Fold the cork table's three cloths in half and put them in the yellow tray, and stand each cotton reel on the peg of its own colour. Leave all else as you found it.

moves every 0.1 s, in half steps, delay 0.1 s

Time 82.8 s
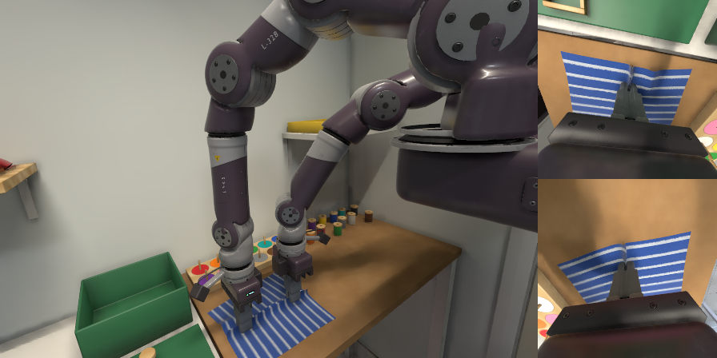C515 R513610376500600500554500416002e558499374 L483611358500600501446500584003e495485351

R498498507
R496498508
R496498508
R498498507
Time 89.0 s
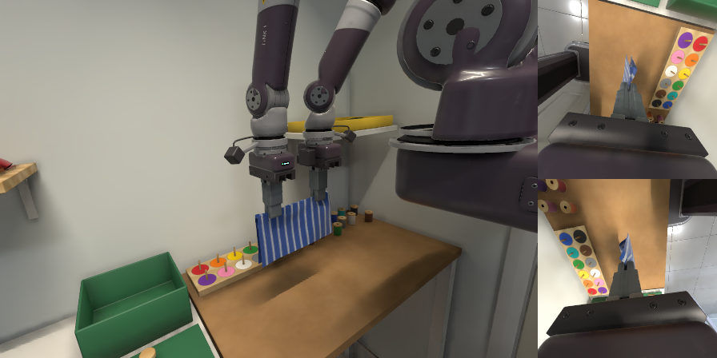C515 R533550389498600502556503417002e573438381 L504550370498600502444497583003e524430350

R548448532508500504500 L548448532508500504500
R548448535510500505500 L547450534508500504500
R548450535510500505500 L547450536510500505500
R547450534510500502500 L548448535510500505500
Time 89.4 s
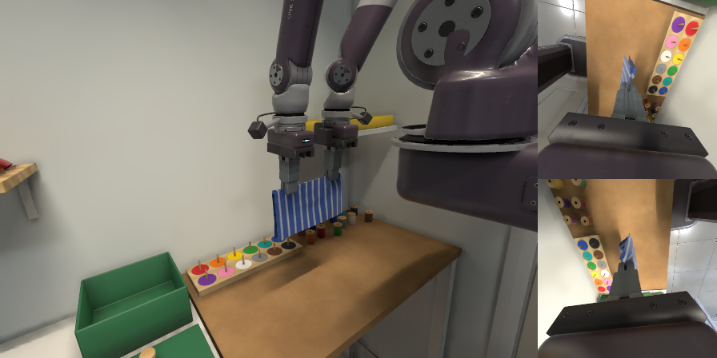C515 R542540397494599508556510418002e584427382 L514540378494600508444490582003e535422347

R547448534510500502500 L547448534508500506500
R547448534510500505500 L547448534507500505500
R548448535510502505500 L548448532508500504500
R548448535510502505500 L550448534510502505500
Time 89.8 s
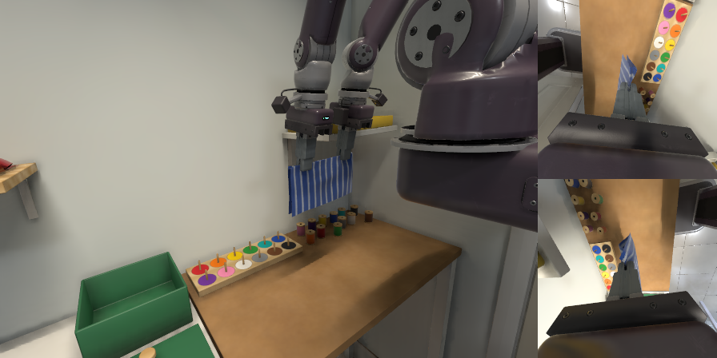C515 R552529404490598514556518419002e596418383 L523529385490598514444483581003e545416342

R547448534510500502500 L547450534510502505500
R547448534510500502500 L547448534508500504500
R547448534510500505500 L545448535508500504500
R547448534510500505500 L545448535510500505500
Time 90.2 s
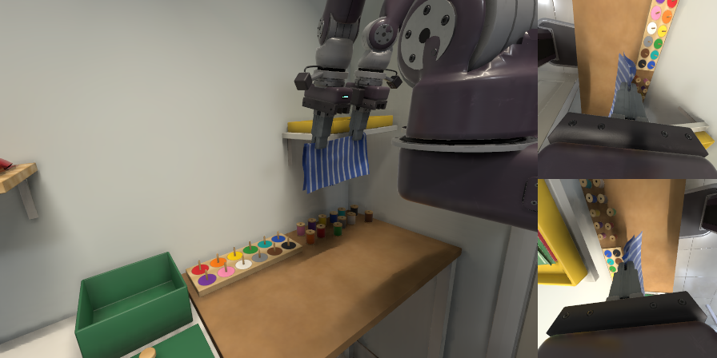C515 R561518411486597520555525420002e610411381 L533518392486597520446475580003e552413335

R545448535511500504500 L545448535510500505500
R544446536511502504500 L545446535510500505500
R544446536512502505500 L542446537511500507500
R542444537514500507500 L540446537512500508500
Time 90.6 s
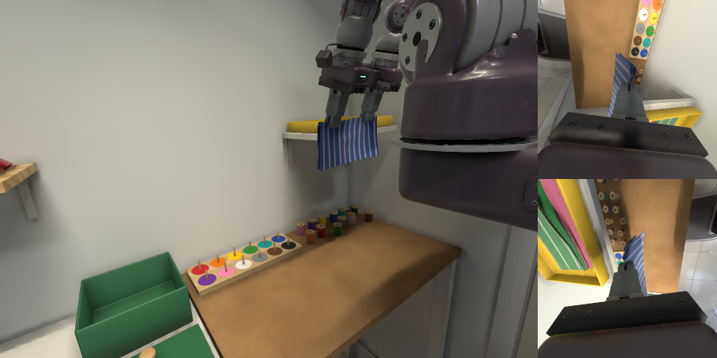C515 R570507419481594527553533422002e624407377 L542507400482595527447467578003e556411330

R539444540514500507500 L538446539512500508500
R539444540514502507500 L538444539513502510500
R539444540514502507500 L536444540513502510500
R538444539514500507500 L536444540513500510500
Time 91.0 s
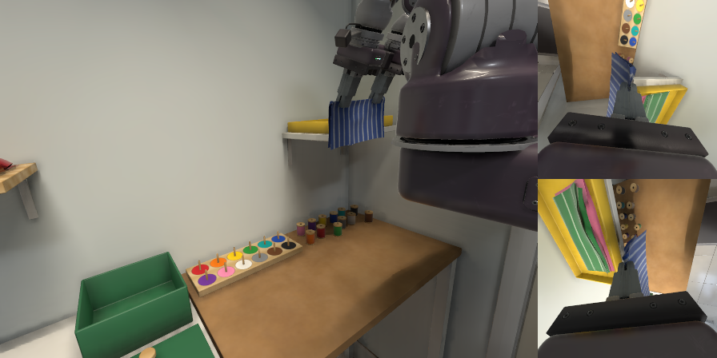C515 R579496427475590535551543425002e635405370 L551496408476590536450457575003e558410328

R538442539515500508500 L536442540513500510500
R538442541515502508500e518504474 L535444538513500510500e511476517
R536446543514502507500e512498468 L532448541514500507500
R529452546514500507500e503498479 L526454546512500508500
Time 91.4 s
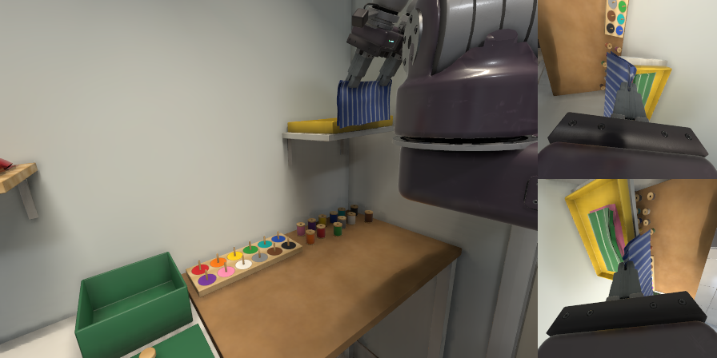C515 R586484435470585544548553430002e642405362 L559484416470585544453447570003e560408330

R517464554512500505500e490500498 L514464554512500508500
R505474561511502504500e480496520 L501474560511500507500
R493486566508502504500e473494539 L489486567508500506500
R484494571507500505500e469492553 L480494572507500505500
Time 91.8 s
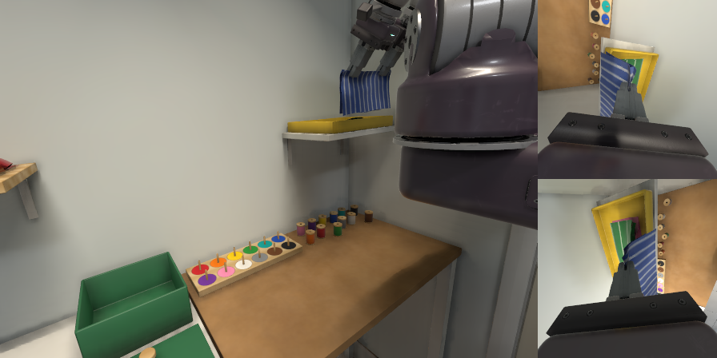C515 R589477447466580550545560434002e640405362 L561477428466580550455440566003e562408336

R478500573505500503500 L476500573507500505500
R474502572507502502500 L471500571505500503500
R470504567 L468504567505500503500
R467506563504500502500 L462506564
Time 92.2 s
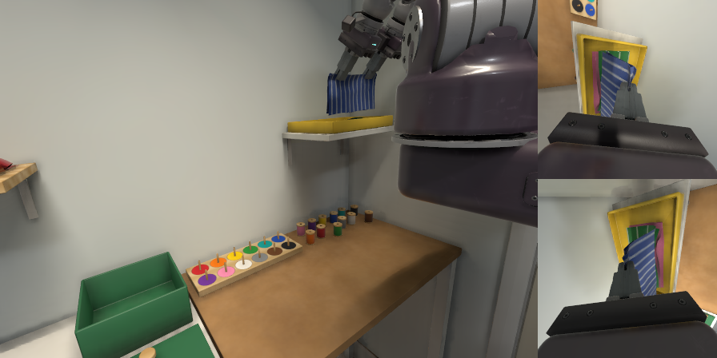C515 R584477463465578552544563436002e634404374 L556477444465578552456437564003e563411348

R462508561 L460508561
R458510559 L455512559
R455512559 L455512559
R457512558 L454512557
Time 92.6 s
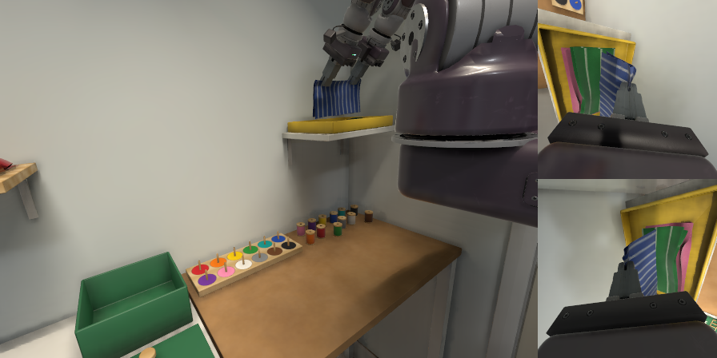C515 R576479476464577553544564437002e627406388 L548480457464577553457436564003e562416359

R462510554 L457512552
R465508545 L464510547
R473506533 L472506535
R480504522 L478502524
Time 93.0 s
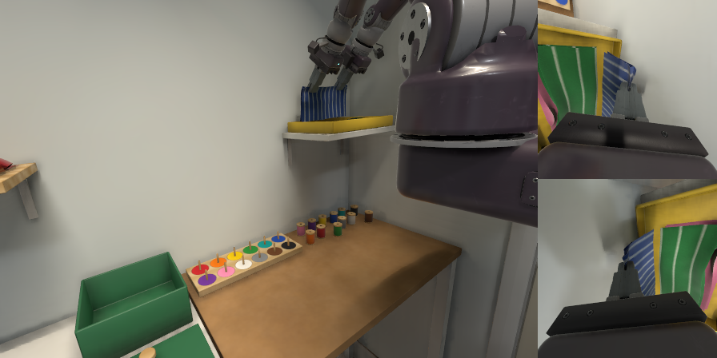C515 R568482488464577553544564437002e620411399 L541482469464577553457436564003e559423369

R489500509 L487500509
hold
L496500495
hold
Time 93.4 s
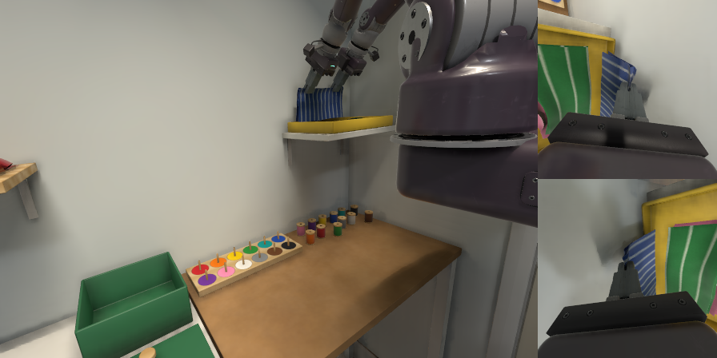C515 R567483490464577553544564437002e618412403 L539482472464577554457436563003e558425372

hold
hold
hold
hold
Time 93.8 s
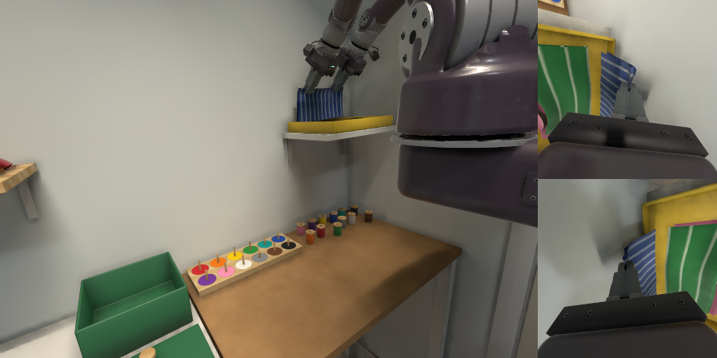C515 R567483490464577553544564437002e618412403 L539483472464577554457436563003e558425373

L498498494
hold
hold
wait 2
R499504496e500514497 L498506494e500516500
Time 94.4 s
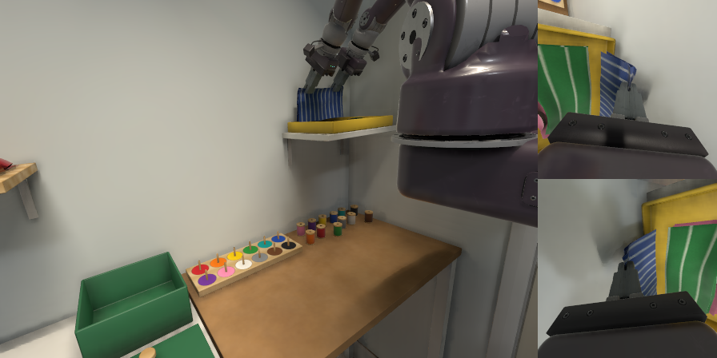C515 R567483490464577553544564437002e618412403 L539483472464577554457436563003e558425373

R500512494501500502500 L498512494501500502500
R501518492 L499520493
R501520492504500502500 L502522490501500502500
R504524486 L505526485
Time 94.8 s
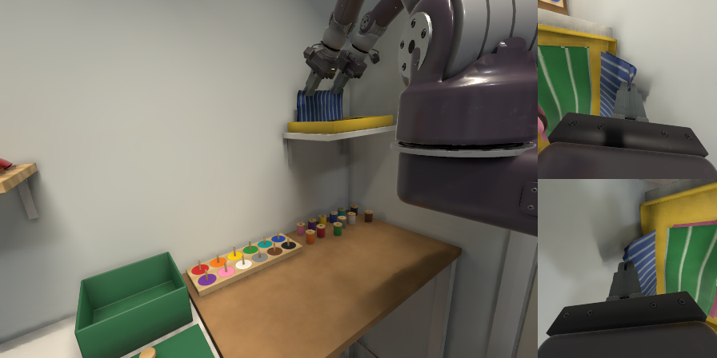C515 R567485490463576553543565437002e618414402 L539485472464576554457435563003e558427372

R507522481 L507522484501500502500
R510520478 L509520479
R512518477 L510518478
R512518477 L512518477
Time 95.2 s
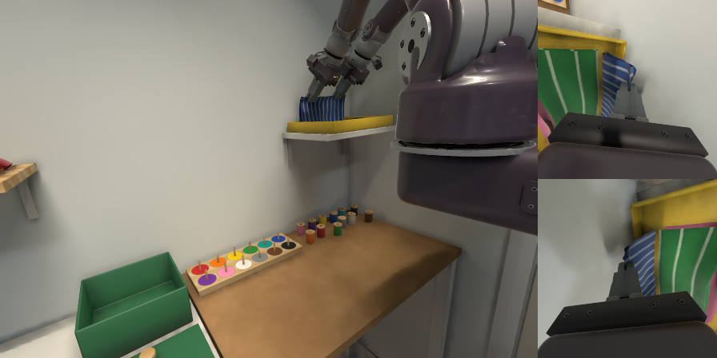C515 R568490488463575555543566438002e619414402 L540490469463575555458434562003e559427371

R512520480 L512518477
R512518480 L510520478
R512520480 L510520478
R512518480 L510520478
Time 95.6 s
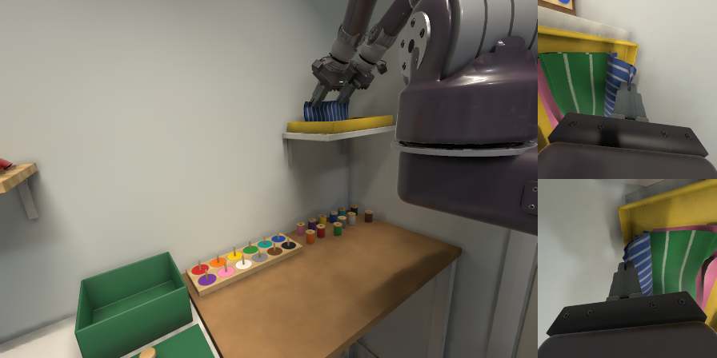C515 R571495484463575555543566438002e620414400 L543495465463575555458434562003e560426369

R512520480 L510518478
R513520478 L510518478
R514518480 L512520480
R513518481 L512520480
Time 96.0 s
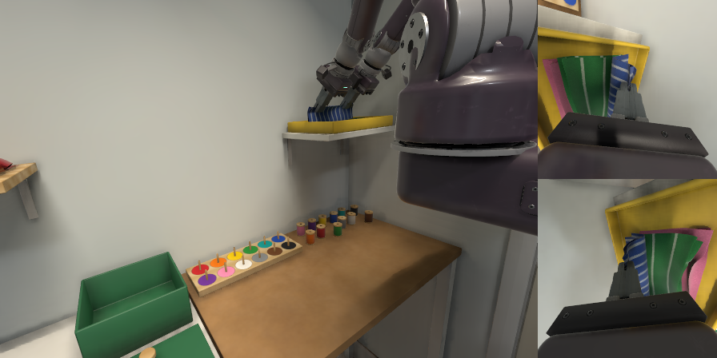C515 R573499480463575555543566438002e621415398 L545499461463575555458434562003e561425367

R513520478 L512520477
R513520478 L512518477
R513518478 L510518478
R513518478 L510518478
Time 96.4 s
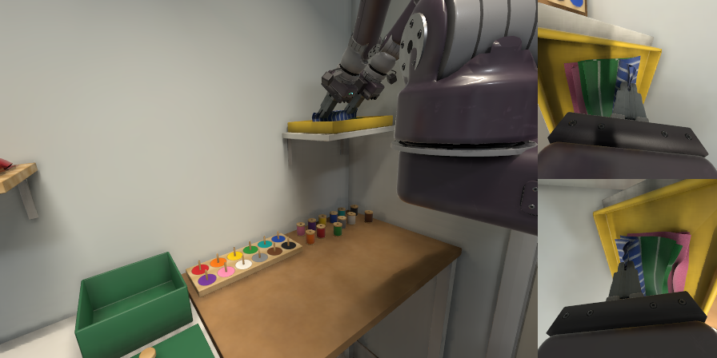C515 R576503476463575555543566438002e623418395 L548504457463575555458434562003e563426366

R512518480 L510518478
R511516482 L512516480
R511516482 L509514482
R508512485 L507512484
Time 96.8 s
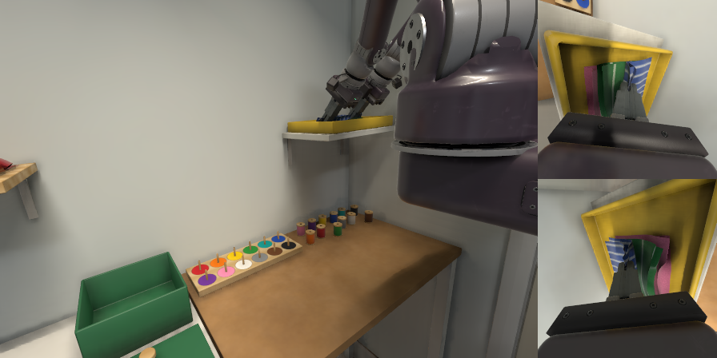C515 R578507472463575555543566438002e625421392 L551508454463575555458434562003e564426365

R507508489 L505508488
hold
hold
hold
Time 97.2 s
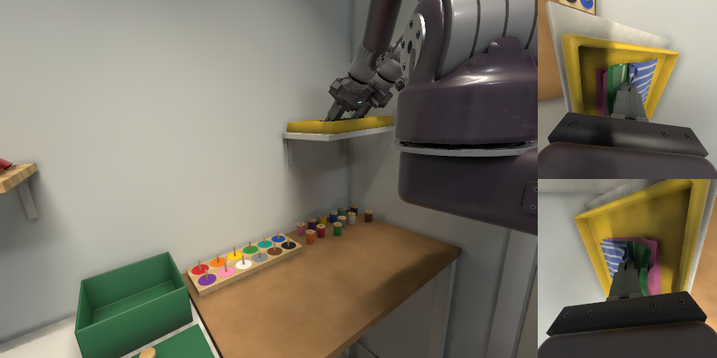C515 R580510471463575554543566438002e626423390 L552510452463575555458434562003e564426364

hold
hold
R499498496500502500515 L499498496500500500514
hold
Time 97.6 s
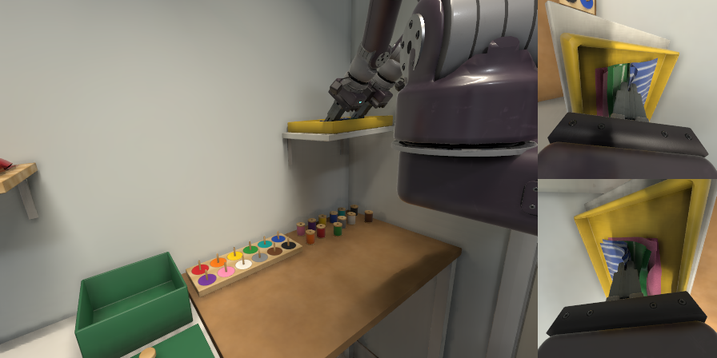C515 R580510471463575554543566438002e625423390 L552510452463575555458434562006e564426364

hold
hold
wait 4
R500496494 L499498493
hold
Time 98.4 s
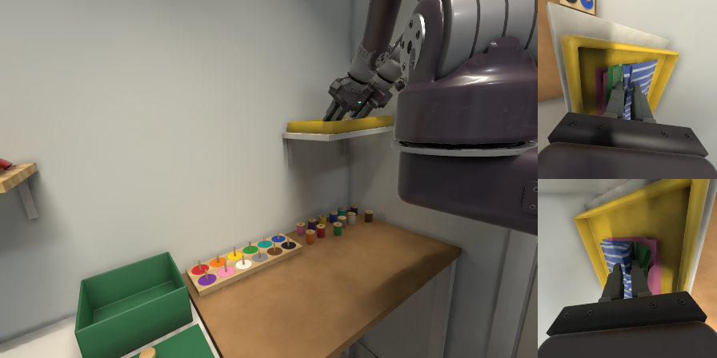C515 R580510470463575555542566438017e625423390 L552510452463575555458434563017e564426364

hold
R499498496
hold
R500498494
R504490489 L504490489
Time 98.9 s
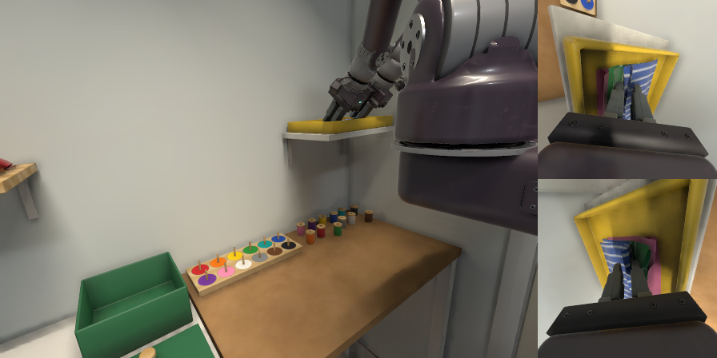C515 R580510470463575555542566438017e625423390 L552510451463575555458434563017e564426364

R509482482499500498500 L510482481499500498500
R515472474497500497500 L515472474496500498500
R518468469495500497500 L517468467495500497500
R520468468495500497500 L518468466495500497500
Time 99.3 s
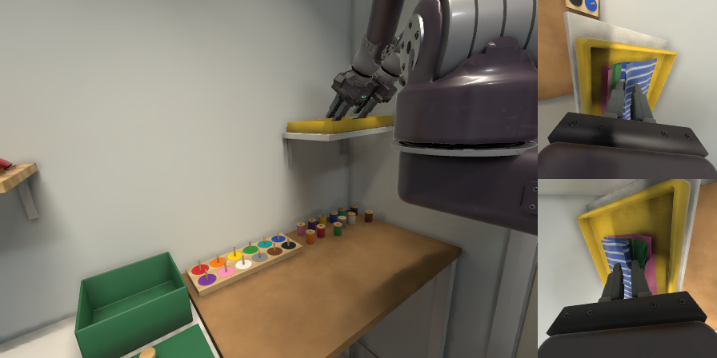C515 R582505466464576554543564437017e627419388 L554506448464577553457436564017e565424361

R520470465493498495500 L520470465493498495500
R519476460492498494500 L517474462492498494500
R519482458489500493500 L515478456489500493500
R516486455488500492500 L515482453489500493500
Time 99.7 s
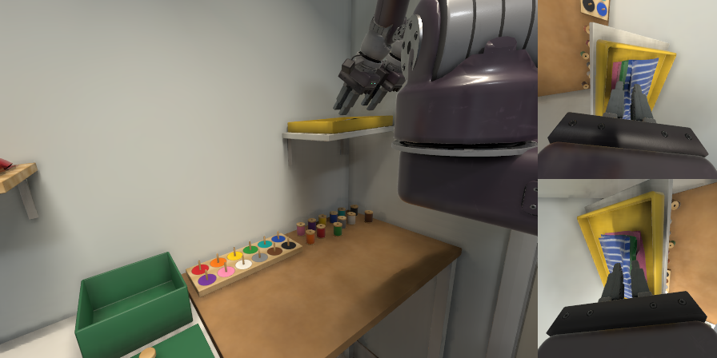C515 R586500459466580549546560434017e629410383 L558500440467580549455441566017e565419355

R518486453488500492500 L515486450488500492500
R520486452488500492500 L517486449487500490500
R520486452487500490500 L515486450487500490500
R519488455487500490500 L514488451486500493500
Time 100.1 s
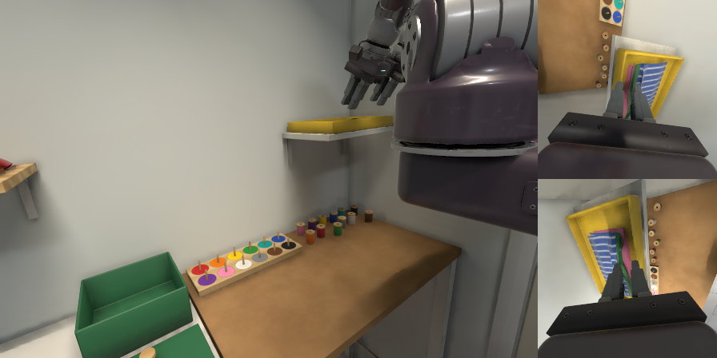C515 R590497450471586542548551429017e632406377 L562497430472586542452449571017e564414348

R516490460488500492500 L512488458489500493500
R512492468492500494500 L510490468490500495500
R507492478495500497500 L506494476493500495500
R502496487496500498500 L504498486
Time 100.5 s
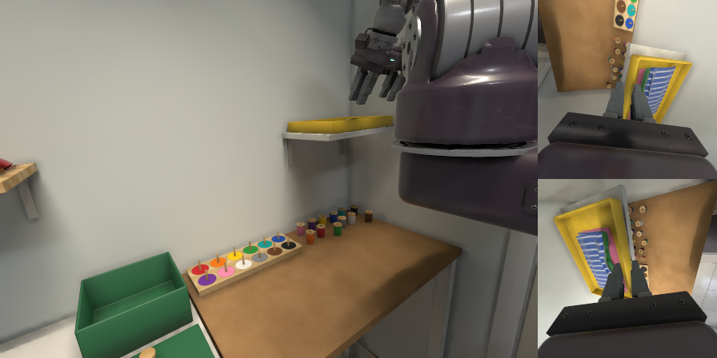C515 R594495442476590537551544426017e635406371 L564495423476590536450456575017e563412343

hold
hold
R500498500
L499498498
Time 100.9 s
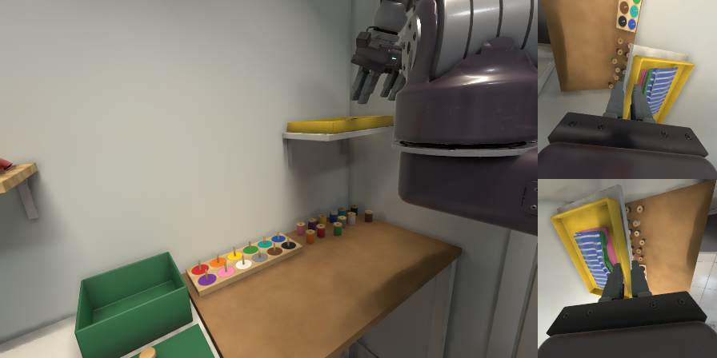C515 R594495441476590535551543425017e636406370 L565495422476591535449457575017e563411342

hold
hold
hold
R497500500
hold
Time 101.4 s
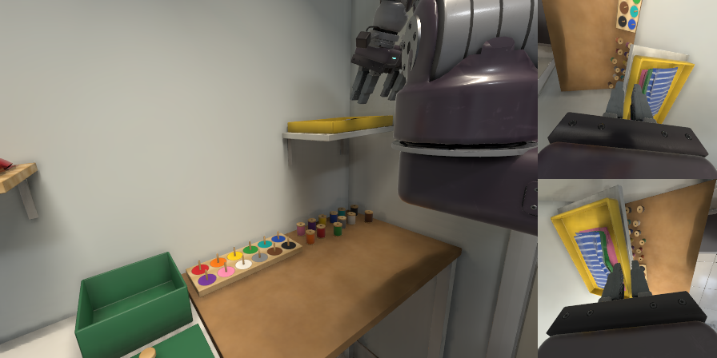C515 R594495442476590535551543425017e636406370 L565495422476591535449457575017e563411342

hold
R500498497
hold
R500500497 L499500498
R499506498e498504501 L499506498e501506502
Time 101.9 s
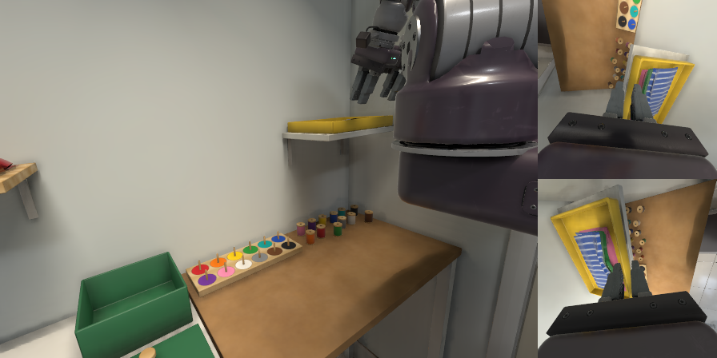C515 R594495442476590535551543425017e636406370 L565495422476591535449458575017e563411342

R499514498e498512501 L499512498e501514502
R499520498e500522500 L500520497e500522500
R500526497e502530499 L500528497e500530500
R500534497e500534500 L500534497e501536502
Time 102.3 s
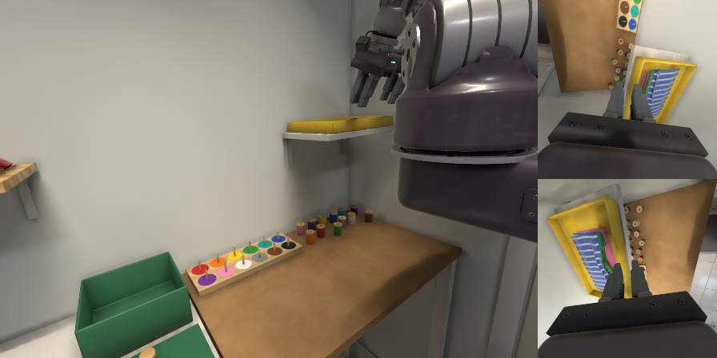C515 R594498442476590535551543425017e635408370 L565498422476591535449458575017e563414342

R500540497e498536504 L499540498e501538504
R499544498e497536505 L499544498e502538506
R499540498e498536504 L499542498e501536504
R499536498e498534501 L500536497e501536502
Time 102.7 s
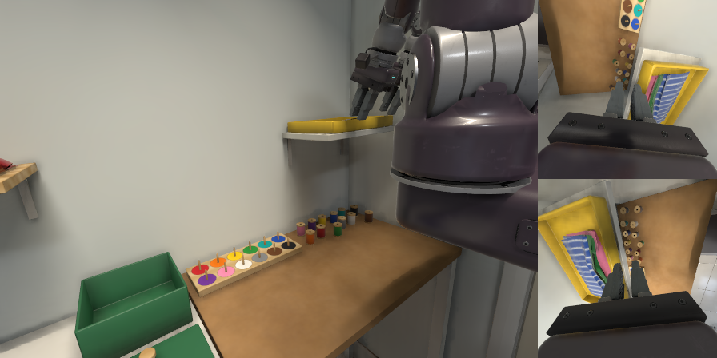C515 R594506442476590535551543425017e635415371 L565506422476590535449457575017e563422342

R500532497e500534500 L500532497e500534500
R500532497e500534500 L500532497e500534500
R500530497e500534500 L499532498e500534500
R499532498e500534500 L499532498e500534500
